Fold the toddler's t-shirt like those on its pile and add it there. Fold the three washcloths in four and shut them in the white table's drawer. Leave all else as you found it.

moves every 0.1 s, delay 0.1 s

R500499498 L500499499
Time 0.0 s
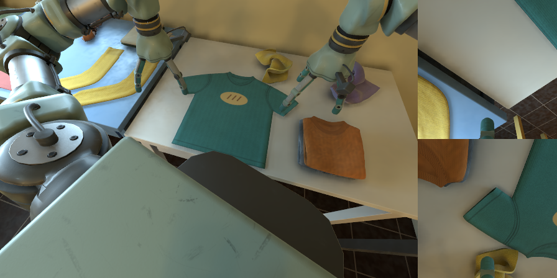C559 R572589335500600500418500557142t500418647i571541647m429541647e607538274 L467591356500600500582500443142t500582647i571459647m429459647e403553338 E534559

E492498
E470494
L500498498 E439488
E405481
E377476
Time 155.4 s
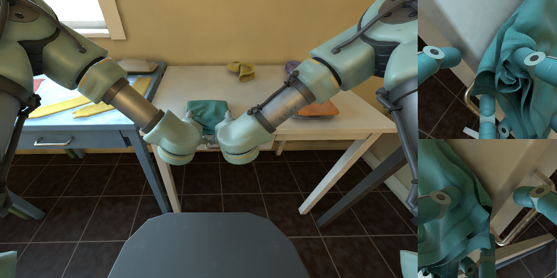C543 R516595363499558582501582442058t500463647i532518647m468519646e566511315 L485595363501557582501418557057t500537646i532482647m468482646e436510315 E500543

R494497499 Lm489499500
Rm489499500
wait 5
Rm491499500
Rt500501500i498499500m498499500 L505497499i498501499m499501499
R495496499t500505499i493496498m505497499 Lt500496499i494504498m505503498
Rt500505500i495498500m505497500 L504496499t500493498i490506497m510506497
R497495499499502500500t500501500i499500500m500499500 L503495499499498500500t500491498i489507497m509506497
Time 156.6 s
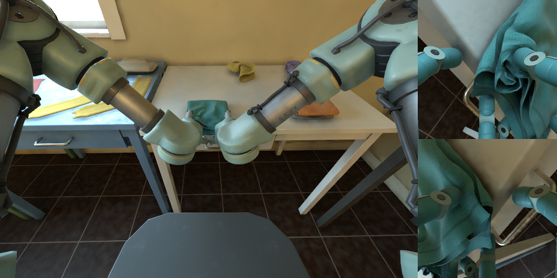C543 R515595363499558582501582442054t500464646i530517647m470518647e566511315 L486595363502557582501418557054t500536646i530483646m471482646e436510315 E500543

R498495499t500503499i496498499m503496499 L502495499498498500500t500492499i491506498m507505498
R498495499t500502500i498499500m501498500 L501495500t500494499i493504498m505504499
R499495499499501500500t500504500i496498500m503497500 L501495500t500494500i494503499m504503500
R499495500498500500500t500503501i497498501m503498501 L500495500499499500500t500495499i495503499m503503499
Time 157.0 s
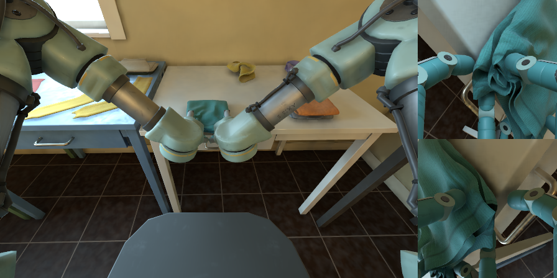C543 R515594363500558581500581442044t500469646i525515646m476514646e565510315 L486594363501559581500419559031t500526644i519489643m482489643e436510315 E500543

R500495500t500504500i497498500 L500495500498500500500t500495499i496503499m503503499
R500495500t500504500i496497500m504498500 L500495501t500497500i497502500m502502500
R500495500499500500500t500505500i496497500m505497500 L500495501499500500500t500500501i501500502m498499502
R500495500498500500500t500504500i496498500 L500496500499500500500i503499502
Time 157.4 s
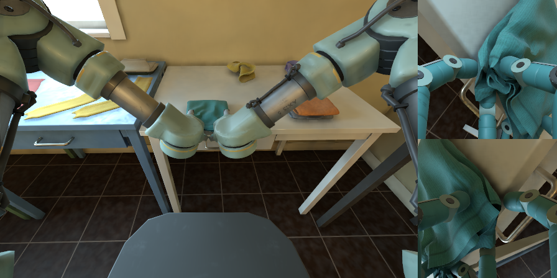C543 R514592363500560580500580440036t500473646i522513647m478513647e566510314 L486592363501560580500420560021t500521644i514491642m485492642e435509314 E500543

R500495501t500510500i496498500m504497500 L500496500498500500500i502500502m498499502
R501496501t500505500i496498500m505496499 L500496501t500500501m500500501
R501496502t500505500i496497500m505495499 L500496501
R501496502500501500500t500505500i496497500 L500496501t500499500i500501500
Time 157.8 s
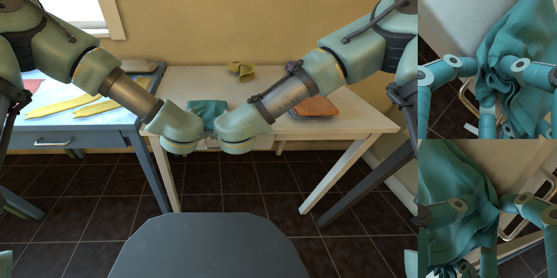C543 R514591363500561579500579439025t500481646i518511647m482513647e567509314 L486591364501562579500421562024t500522645i516491644m483490645e434508314 E500543

R501496502i496497500m505494499 L500497501t500498500i499501500m502501500
R501497502t500505500i495497500
Rt500505500i495497500m505492499 L500498500
Rt500505500i495497500m506492498 Lt500498500i498501500
